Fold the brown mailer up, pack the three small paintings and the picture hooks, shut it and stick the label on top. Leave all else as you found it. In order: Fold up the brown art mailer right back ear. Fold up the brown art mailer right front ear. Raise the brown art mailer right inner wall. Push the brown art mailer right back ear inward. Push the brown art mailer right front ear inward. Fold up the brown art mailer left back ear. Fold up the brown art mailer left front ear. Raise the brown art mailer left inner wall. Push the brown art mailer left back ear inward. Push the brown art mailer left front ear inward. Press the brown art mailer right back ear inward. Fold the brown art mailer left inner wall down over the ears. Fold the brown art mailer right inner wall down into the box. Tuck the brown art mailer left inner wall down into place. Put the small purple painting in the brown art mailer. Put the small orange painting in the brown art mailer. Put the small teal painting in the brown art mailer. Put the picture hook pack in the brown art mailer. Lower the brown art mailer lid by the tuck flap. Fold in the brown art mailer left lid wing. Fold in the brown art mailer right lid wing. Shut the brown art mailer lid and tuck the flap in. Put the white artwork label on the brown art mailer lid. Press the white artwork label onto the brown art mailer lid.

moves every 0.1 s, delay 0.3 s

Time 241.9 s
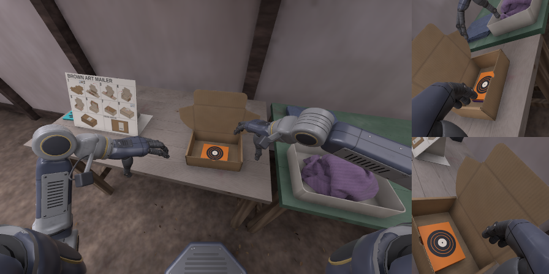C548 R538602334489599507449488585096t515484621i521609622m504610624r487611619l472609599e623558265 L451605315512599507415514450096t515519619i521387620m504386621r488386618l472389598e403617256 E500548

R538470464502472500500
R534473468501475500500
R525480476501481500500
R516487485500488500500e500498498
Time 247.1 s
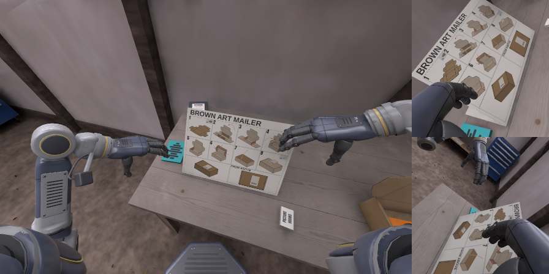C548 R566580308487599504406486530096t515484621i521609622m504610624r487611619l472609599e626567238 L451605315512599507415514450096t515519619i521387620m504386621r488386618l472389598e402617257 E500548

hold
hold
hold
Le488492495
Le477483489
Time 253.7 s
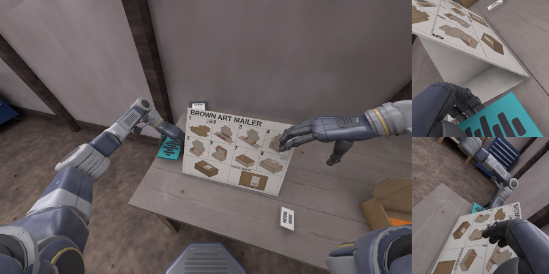C548 R566580308487599504406486530096t515484621i521609622m504610624r487611619l472609599e626566238 L458641362504599489402506518096t516524617i522414626m504414627r488413622l472389598e415587303 E500548

L484480447e465510461
L488485445499499500500e471513458
L491489451499494500500e478515458
L494491462500487500500e483515459
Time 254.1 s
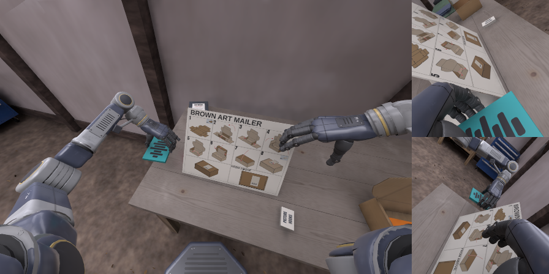C548 R567580308487599504406486530096t515484621i521609622m504610624r487611619l472609599e626567238 L450627347504599489402506518095t516524617i522414626m504414627r487413622l472389598e399588292 E500548

L498494478500477499500e489516462
L502497493499468499500e494516466
L504498502499463499500e498515470
L505499505499464500500e501514474
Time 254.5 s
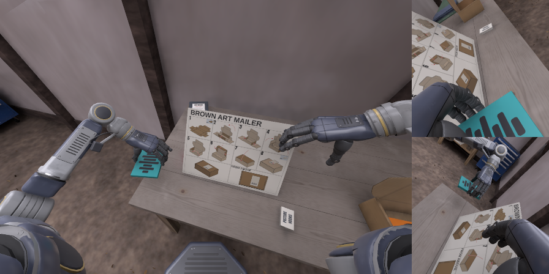C548 R567580308487599504406486530096t515484621i521609622m504610624r487611619l472609599e626567238 L447623328506599490400506504095t516524617i522414626m504414627r487413622l472389598e389594273 E500548

L504499504500472500500e502510482
L503498502500481500500e501507488
L501499500500490500500
hold
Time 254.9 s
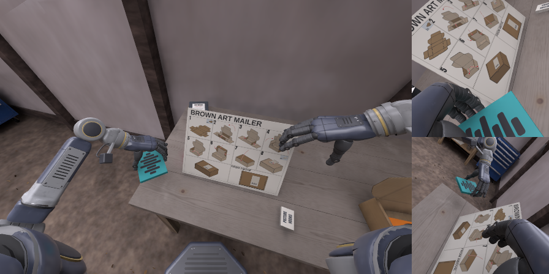C548 R567580308487599504406486530096t515484621i521609622m504610624r487611619l472609599e626567238 L448622329510599494412506453095t516524617i522414626m504414627r487413622l472389598e387601260 E500548

hold
hold
B499499500
L500499499 B498494498
B496488496
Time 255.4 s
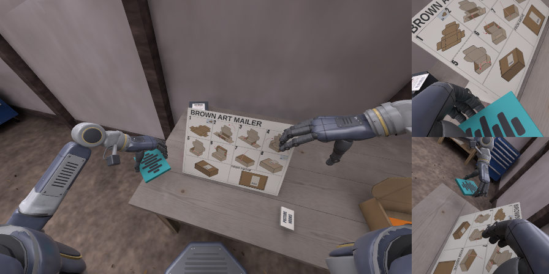C548 R567580308487599504406486530096t515484621i521609622m504610624r487611619l472609599e626567238 L449622330511599495419506442095t516524617i522414626m504414627r487413622l472389598e388602256 E500548

B493481493
B490475491
B487468489
B485463488
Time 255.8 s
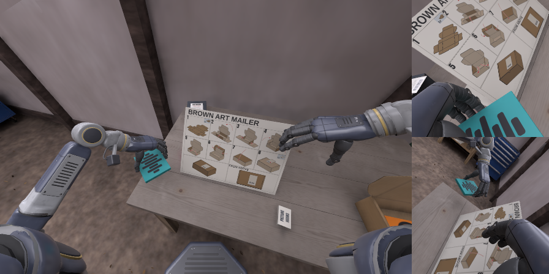C548 R567580308487599504406486530096t515484621i521609622m504610624r487611619l472609599e626567238 L449622330512599495418507442095t516524617i522414626m504414627r487413622l472389598e388602256 E500548

L501499499 B484458486
B482454484
B480449483
B478445482
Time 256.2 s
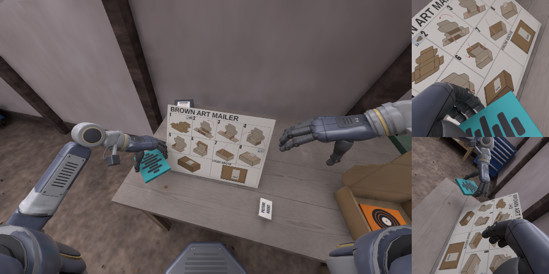C548 R567580308487599504406486530096t515484621i521609622m504610624r487611619l472609599e624567239 L449622330511599495418506443095t516524617i522414626m504414627r487413622l472389598e386602257 E500548

B477442480
B475439479
B474436478
B474434478
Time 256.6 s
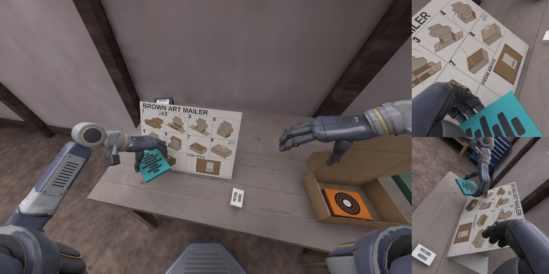C548 R567580308487599504406486530096t515484621i521609622m504610624r487611619l472609599e623567240 L449622330511599495418506443095t516524617i522414626m504414627r487413622l472389598e385602256 E500548

B473434477
B473434477
B473434477
B474434477
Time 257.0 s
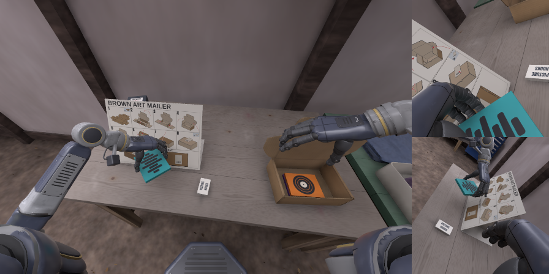C548 R567580308487599504406486530096t515484621i521609622m504610624r487611619l472609599e622567240 L449622330511599495418506443095t516524617i522414626m504414627r487413622l472389598e384602257 E500548

B474435478
B475437479
B476440480
B477443480
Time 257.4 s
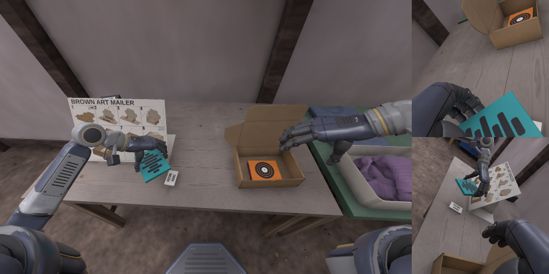C548 R567580308487599504406486530096t515484621i521609622m504610624r487611619l472609599e622567240 L449622330511599495418506443095t516524617i522414626m504414627r487413622l472389598e384602257 E500548

B478447481
B480451483
B483456485
B485460487
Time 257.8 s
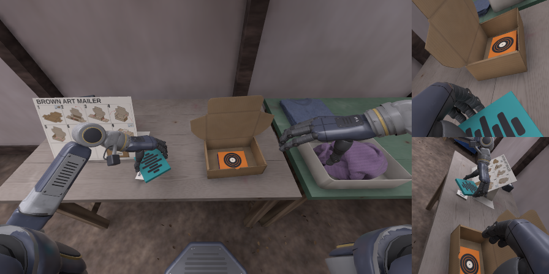C548 R566580308487599504406486530096t515484621i521609622m504610624r487611619l472609599e623567240 L449622330511599495418506443095t516524617i522414626m504414627r487413622l472389598e384602257 E500548

B487466488
B489472490
B491478492
B494484495
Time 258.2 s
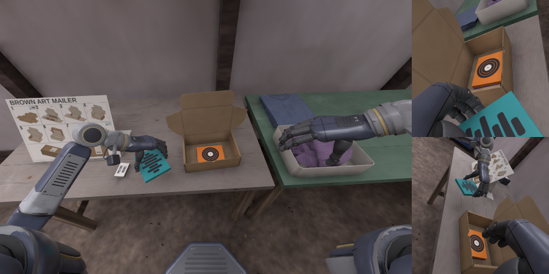C548 R566580308487599504406486530096t515484621i521609622m504610624r487611619l472609599e624567240 L449622330511599495418506443095t516524617i522414626m504414627r487413622l472389598e385602257 E500548

B496490497
hold
hold
L499500500500499500500
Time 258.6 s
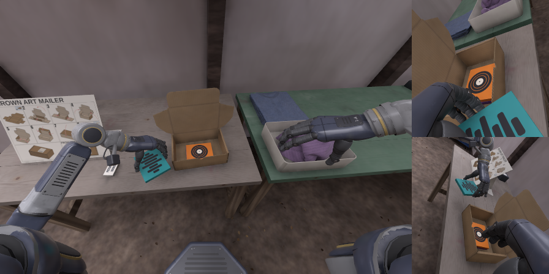C548 R566580308487599504406486530096t515484621i521609622m504610624r487611619l472609599e625567239 L449622330511599495418506443095t516524617i522414626m504414627r487413622l472389598e387602257 E500548

L505499503500495500500
L514499508500490500500
L525499516500481500500
L533500524500473500500
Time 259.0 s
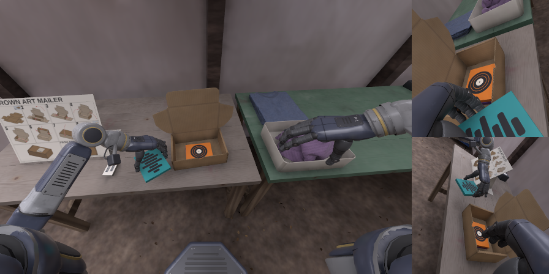C548 R567580308487599504406486530096t515484621i521609622m504610624r487611619l472609599e627567238 L449622330511599495419506441095t516524617i522414626m504414627r487413622l472389598e388602257 E500548

L538501528501469500500
L540501529501468500500
L542500530501467500500
L542499530501466500500
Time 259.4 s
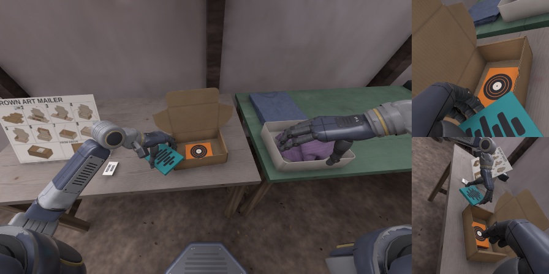C548 R567580308487599504406486530096t515484621i521609622m504610624r487611619l472609599e626567238 L460622339512599498442506419095t516524617i522414626m504414627r487413622l472389598e391603263 E500548

L540499529501467500500e544493551
L536499527501470500500e545489545
L527499520501477500500
L518499512501485500500
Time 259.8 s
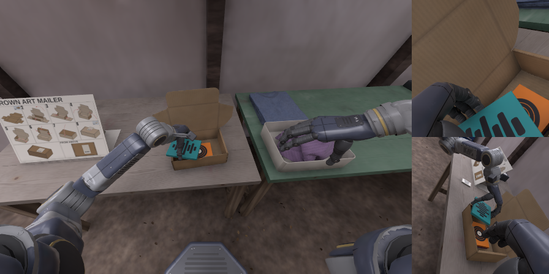C548 R566580308487599504406486530096t515484621i521609622m504610624r487611619l472609599e626566238 L478623352511599504487506401095t516524617i522414626m504414627r487413622l472389598e404604283 E500548

L508499505501493500500
hold
hold
hold
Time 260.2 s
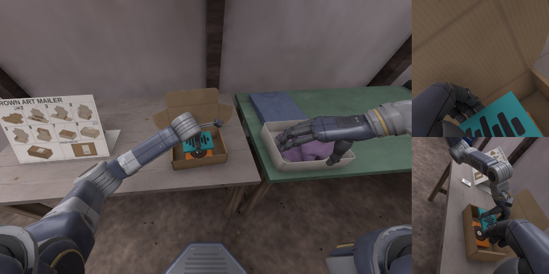C548 R566580308487599504406486530096t515484621i521609622m504610624r487611619l472609599e626567238 L489623361509599508517506402095t516524617i522414626m504414627r487413622l472389598e420601298 E500548

L499504502
L498510505
L498519506
L498527506
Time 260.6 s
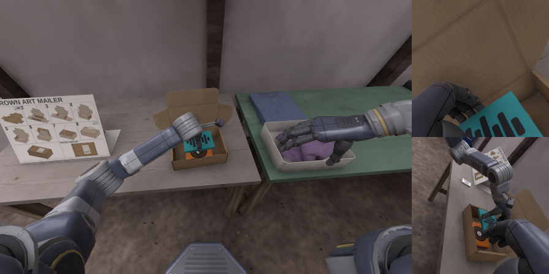C548 R566580308487599504406486530096t515484621i521609622m504610624r487611619l472609599e626567238 L489623361509599509517507402095t516524617i522414626m504414627r487413622l472389598e421600298 E500548

L498530504e500509493
L499530502e499509493
L499525500e501508493
L499519499
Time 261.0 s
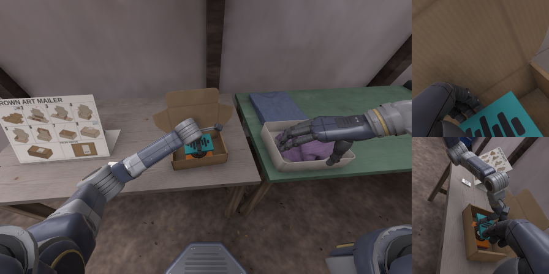C548 R566580308487599504406486530096t515484621i521609622m504610624r487611619l472609599e626567238 L489633364509599508517507402095t516524617i522414626m504414627r487413622l472389598e422603296 E500548

L499511499
L499506499
L499502499
hold
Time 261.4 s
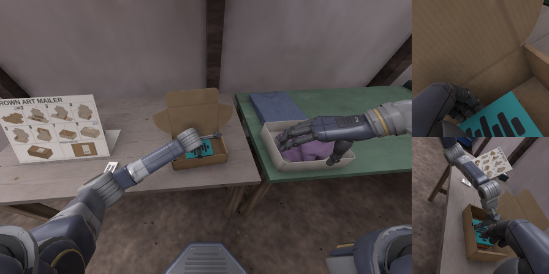C548 R566580308487599504406486530096t515484621i521609622m504610624r487611619l472609599e626567238 L489643364509599508517507402095t516524617i522414626m504414627r487413622l472389598e422607293 E500548

hold
Lt499496502i500507500m500506500r501500500
L499499498t500499501i500503500m500502500r501500500
L500499497t499500500i500499500m500499500r500499500l500499499
L500499496t500501499i500498500m500497500r499498500l500498498
L500499496t502503498i500496500m500496500r499496500l500496497
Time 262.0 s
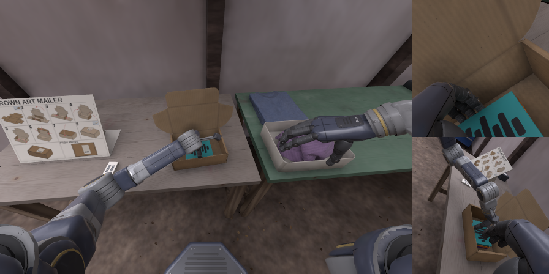C548 R566580308487599504406486530096t515484621i521609622m504610624r487611619l472609599e626567238 L489644364509599509517507402096t516525617i522414626m504414628r487413622l472389598e422608292 E500548

L499499496t503504497i500496501m500496500r500495500l501497498
L499499497t497505495i500483498m500486498r500488500l499494495
L499497497t496501498i499481496m500481497r501484499l500499499
L500491497t497501498m500483496r501486499l500503502
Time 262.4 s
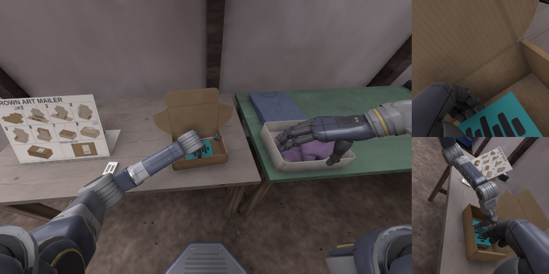C548 R566580308487599504406486530096t515484621i521609622m504610624r487611619l472609599e626567238 L489644363509599509517507402096t517527616i522411626m503412628r487411622l472389598e422608292 E500548

L500485497t499500500m501490497r500489497l500507505
L500478498t500501499r500494498l500505504
L499473498e499488511
L499469498
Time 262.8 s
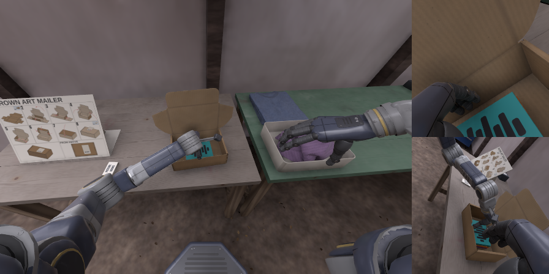C548 R566580308487599504406486530096t515484621i521609622m504610624r487611619l472609599e626567238 L489642362509599509517507402096t515529613i522393623m503394625r488395622l472386595e421608292 E500548

L499468498t500499500
L500473497t500496503
L500481497t501495504
L499489498t500493505
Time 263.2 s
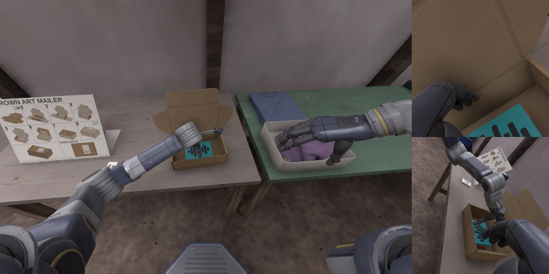C548 R566580308487599504406486530096t515484621i521609622m504610624r487611619l472609599e626567238 L489631362509599509517507402096t515530612i521391622m504390623r487389620l472391599e421604295 E500548

Lt499494504
Lt502493504
Lt500494503
L498500498t500494503i500505502m500505502r500504502l500506504
